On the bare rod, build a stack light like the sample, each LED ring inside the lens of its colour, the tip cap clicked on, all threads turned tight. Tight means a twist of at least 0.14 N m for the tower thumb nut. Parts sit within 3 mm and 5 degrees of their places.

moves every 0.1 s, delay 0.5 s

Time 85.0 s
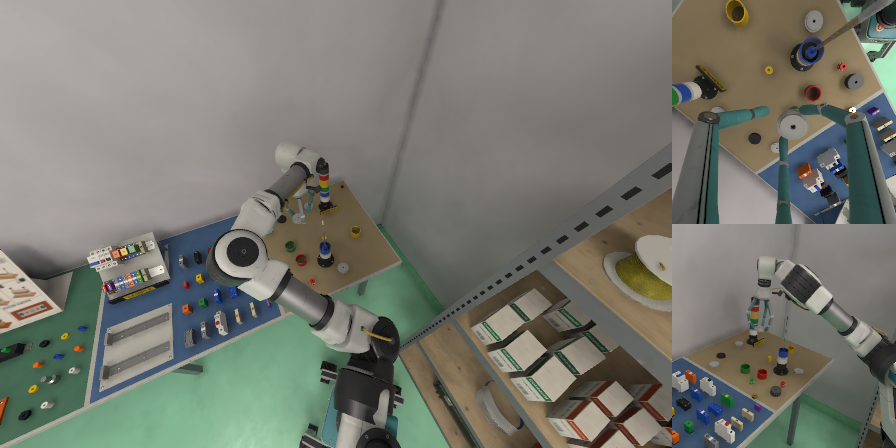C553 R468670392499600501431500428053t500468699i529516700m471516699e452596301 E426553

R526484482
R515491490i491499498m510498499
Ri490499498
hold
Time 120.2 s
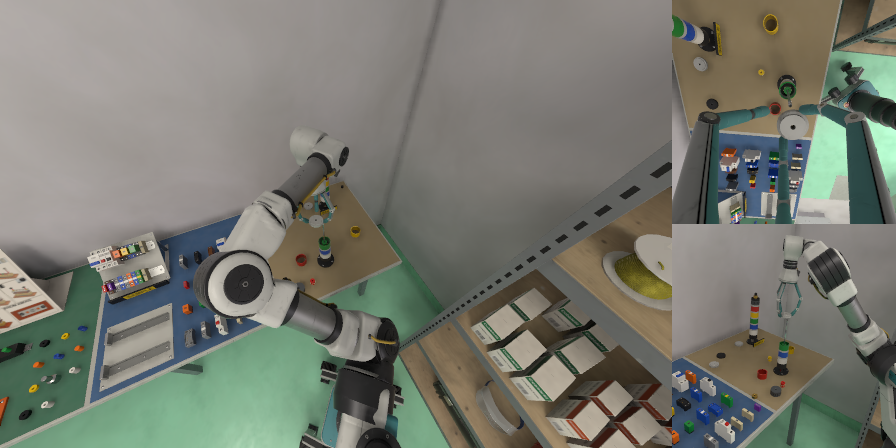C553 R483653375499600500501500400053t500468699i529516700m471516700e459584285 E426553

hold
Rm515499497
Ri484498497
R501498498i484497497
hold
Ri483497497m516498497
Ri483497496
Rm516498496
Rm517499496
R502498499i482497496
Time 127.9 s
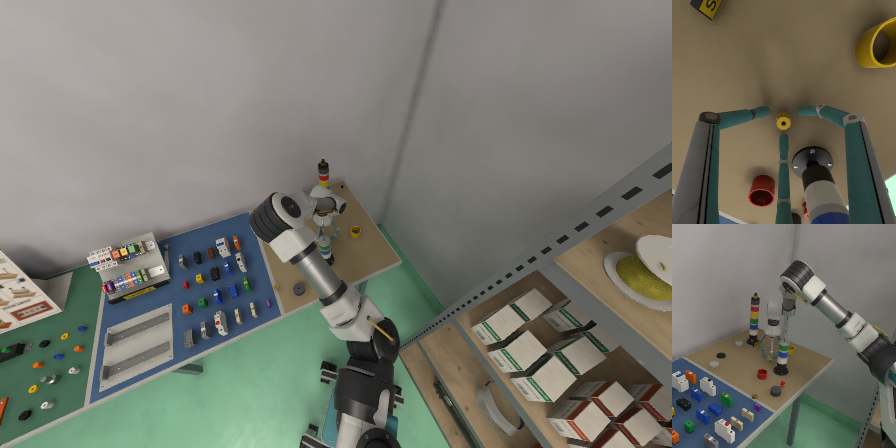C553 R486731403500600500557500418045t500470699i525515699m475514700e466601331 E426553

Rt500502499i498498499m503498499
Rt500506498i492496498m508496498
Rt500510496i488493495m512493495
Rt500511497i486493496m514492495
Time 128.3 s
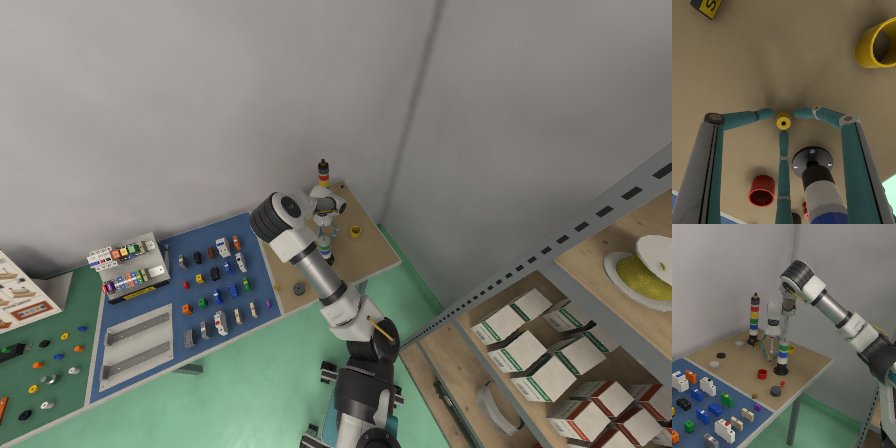C553 R486731403500600500557500418024t500482700i516510699m484509699e466601331 E426553

R501496499
R500486499500501500500
R499471499500502501500
R496453498500505501500
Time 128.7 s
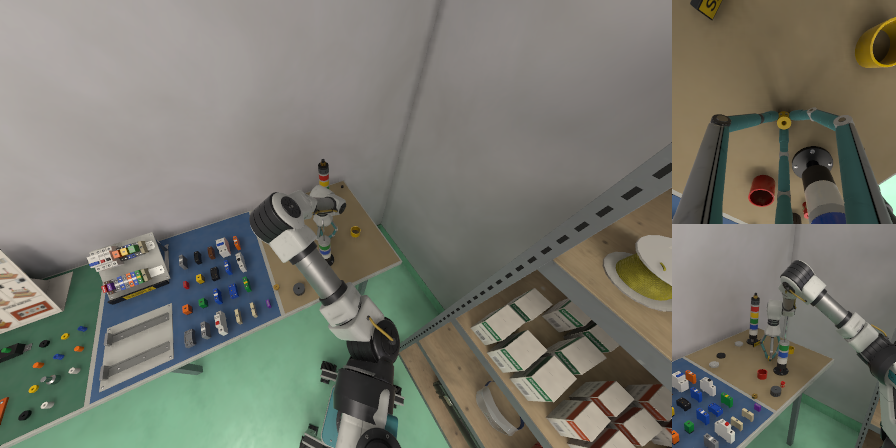C553 R486731403500600500557500418017t500486699i513507698m487508699e466601331 E426553

R494440498500508500500
R491433498500511500500
R490430497500513500500
R491429495500516500500
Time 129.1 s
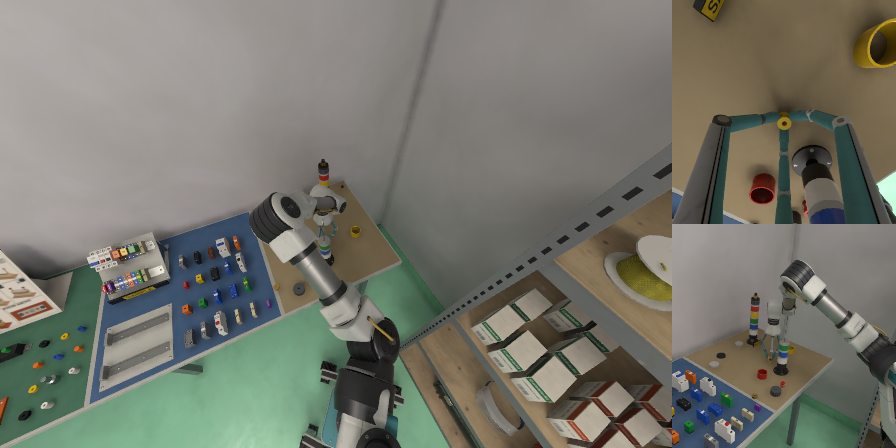C553 R486725403500600500556500417016t500486698i513507699m487508699e466600329 E426553

R492429491499518500500
R493430487499521500500
R495432482499522500500
R498434476500523500500
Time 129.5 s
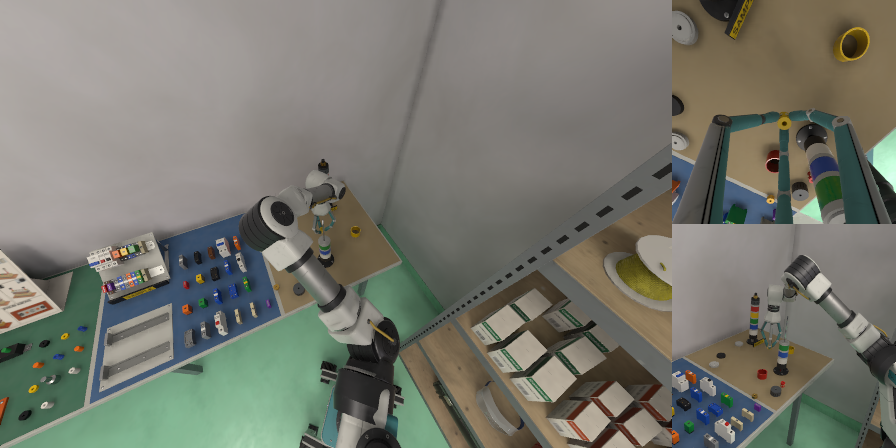C553 R483706403500600501546501411016t500486698i513507699m487508699e464594319 E426553

R500435470500523500500e498489472
R502438465500522500500
R505442461500520500500
R508453459499517500500
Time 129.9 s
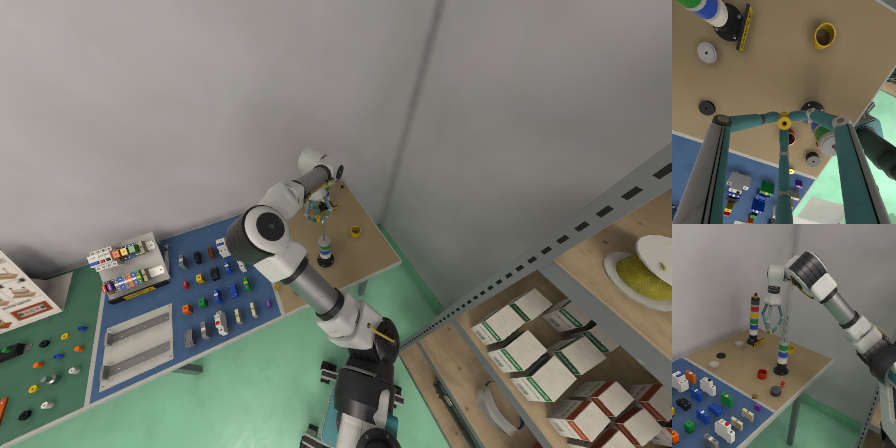C553 R480679398500600500521500402016t500486698i513507699m487508699e461590309 E426553

R509465459499514500500
R511480464499510500500
R510491471499507500500
R508497481
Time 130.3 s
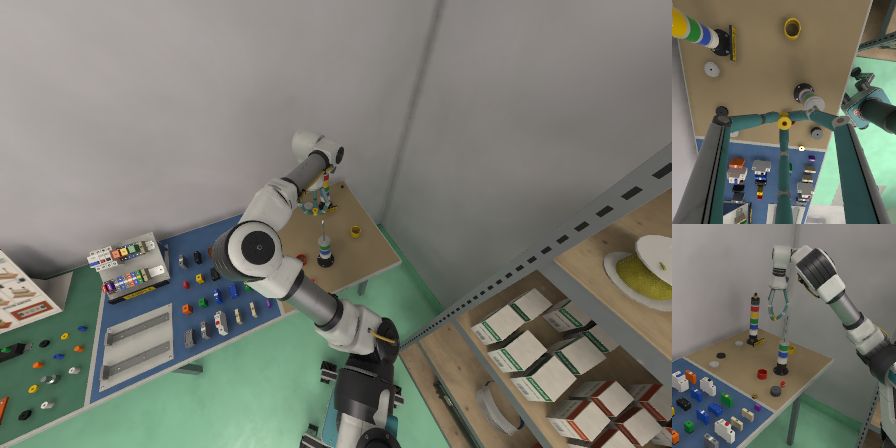C553 R481660389500600501498501400016t500486698i513507699m487508699e460586297 E426553

hold
hold
hold
hold
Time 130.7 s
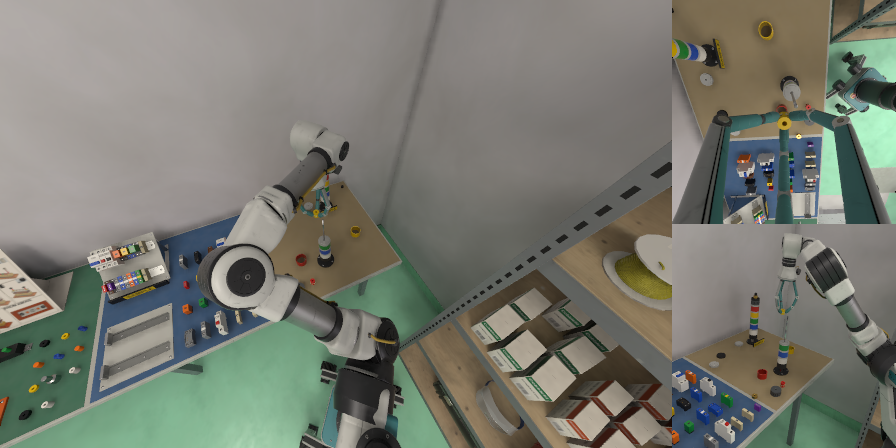C553 R484651377499600501484501401016t500486698i513507699m487508699e459584287 E426553

Rt500508498i487494495m514492495
hold
hold
R509501502498500500500
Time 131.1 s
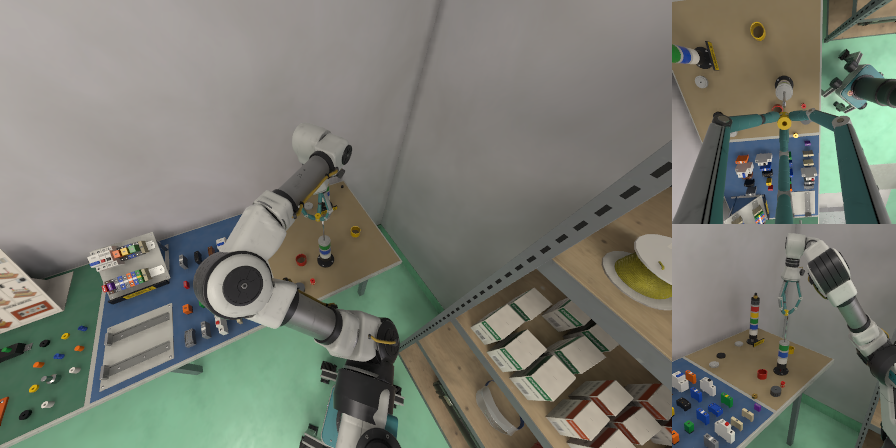C553 R485651374500600500482500402016t500486698i513507699m487508699e459584285 E426553

R515504504496500501500
R515506505
R509506502e505498512
R503506499e501500505
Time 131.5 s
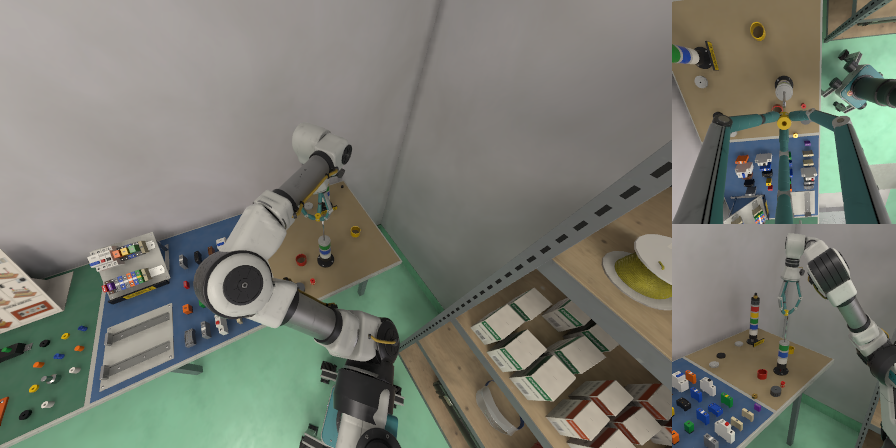C553 R485651374500600500482500402016t500486699i512507699m487507699e459584285 E426553

R500505497
R500503498
hold
hold
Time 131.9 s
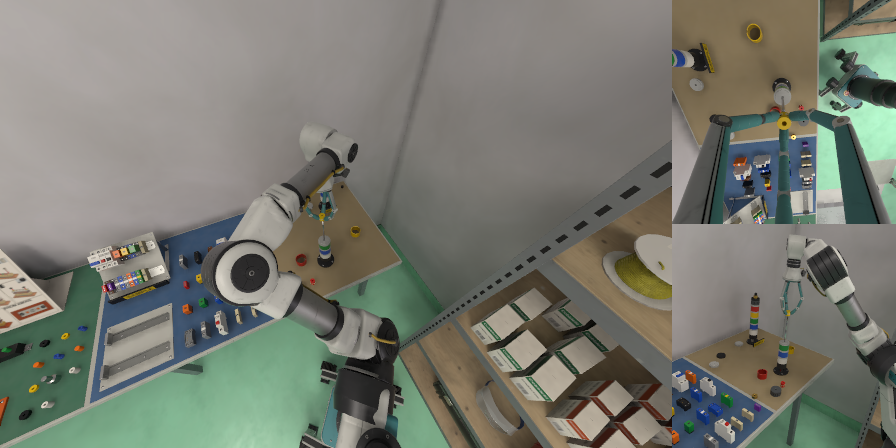C553 R488653376499600496482496402016t500486699i512507699m487507699e461583290 E426553

hold
R501510498
R501522498
R501539498
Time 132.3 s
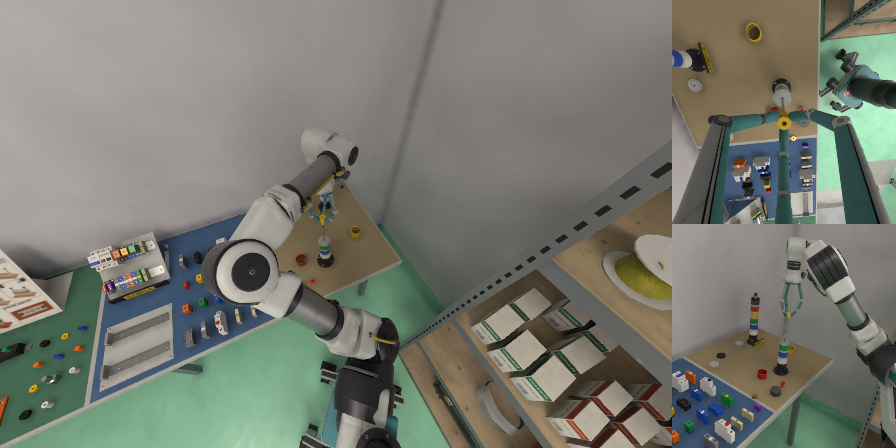C553 R488655376499600496482496402016t500486699i512507699m487507699e461583290 E426553

R501549499e489513511
R501556499e488514512
R501555499e489514514
R501546498e491513513
R501534498
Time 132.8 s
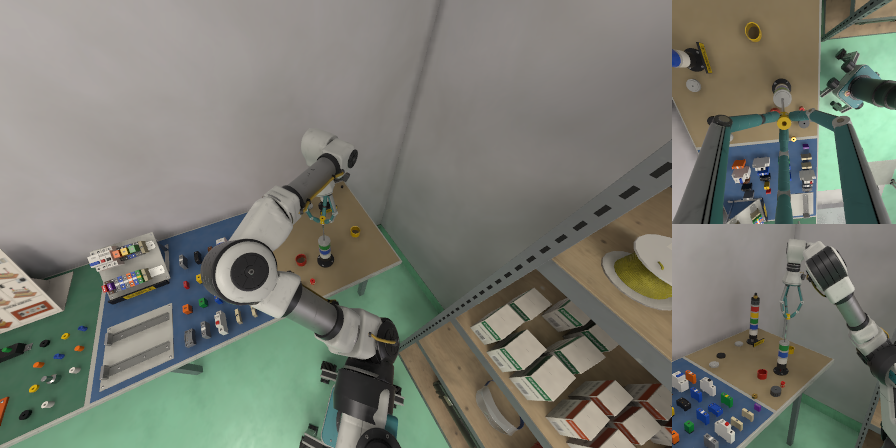C553 R488662376499600496482496402016t500486699i512507699m487507699e459585290 E426553

R501522498
R501513499
hold
hold
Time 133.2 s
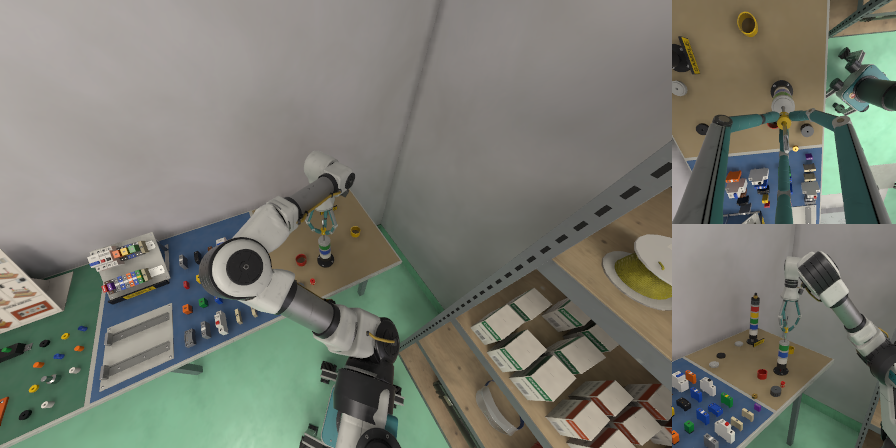C553 R488679376499600496483496402016t500486699i512507699m487507699e456590294 E426553

hold
Rt500506498i490496497m511495496
Rt500502499i497499499m504498499
Rt500499500i501500500m499500500
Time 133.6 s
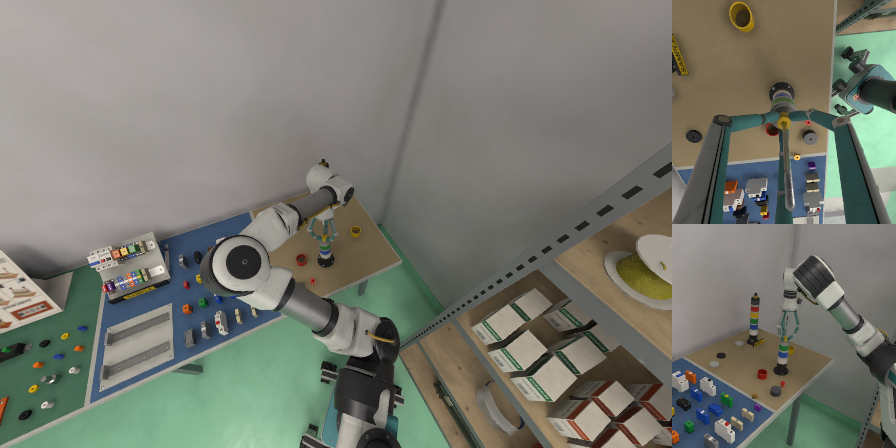C553 R489687376499600496482496402016t500486699i512507699m487507699e455591295 E426553

R501497499t500498500i501500500m499500500
R501489500t500498500i501501500m498501500
R501479502t500498500i502501500m498501500
R503475511t500495500i505503500m495503500
R505478520t500489500i510505500m491505500
R508488525500501500500t500484500i514508500m487508500
R510498526500502500500t500484501i514508501m486508500
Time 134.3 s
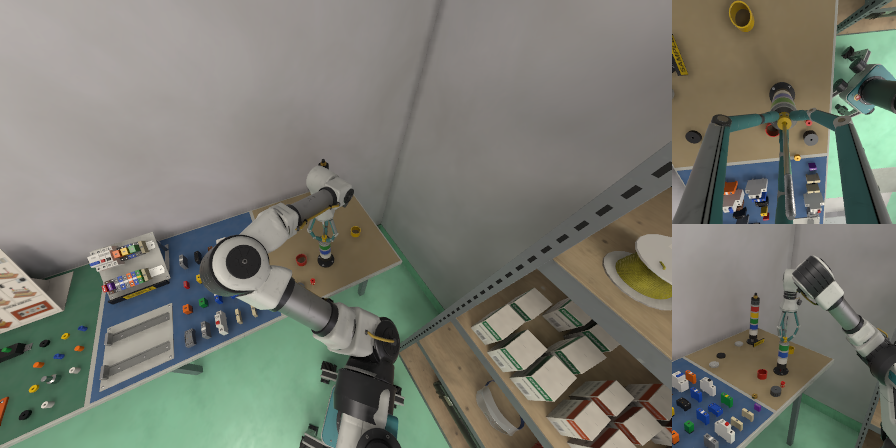C553 R489687376499600496482496402020t500484699i514508699m485508699e455591295 E426553

R517511527501504500500
R525522530501506500500e511509542
R532533533501508500500t500498500e513513549
R536539534502510500500t500499500e515516551
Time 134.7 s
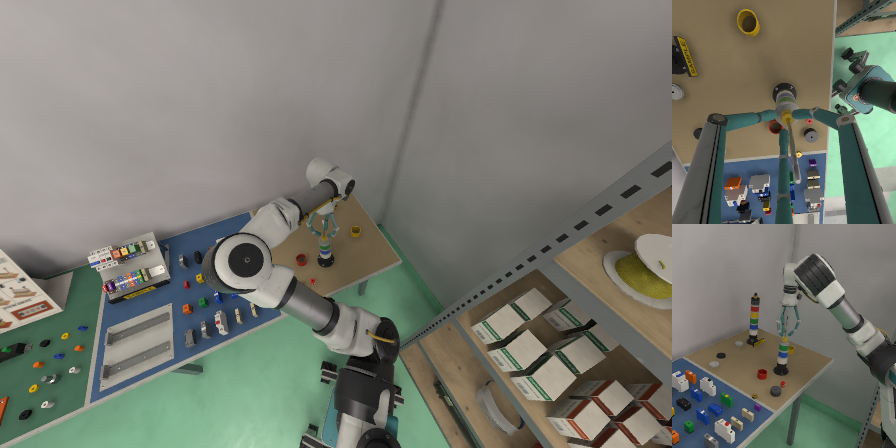C553 R490680381499600496482496402037t500475699i522512699m478513699e457590300 E426553

R538543533502511499500e514521551
R539543530503512499500
R540544528502512499500
R541544526503512499500
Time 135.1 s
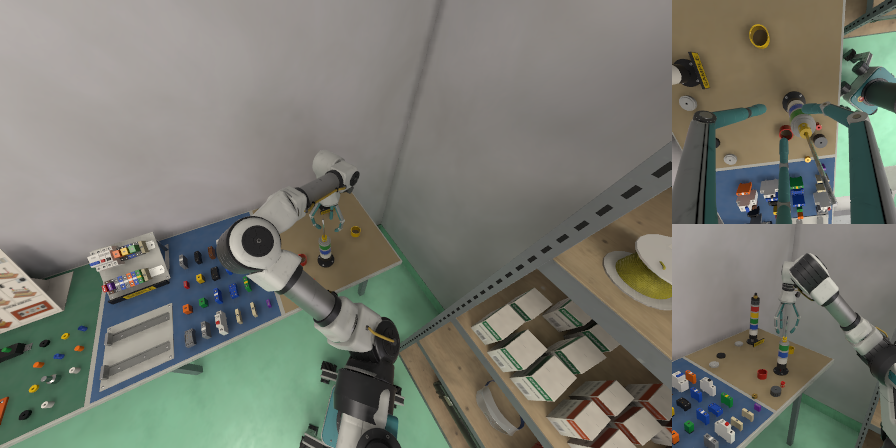C553 R497686392499600496476496403064t500462700i533519700m466519699e461592312 E426553

R540544524502510499500
R536542521502508499500
R528535516502505499500
R519526510502504499500
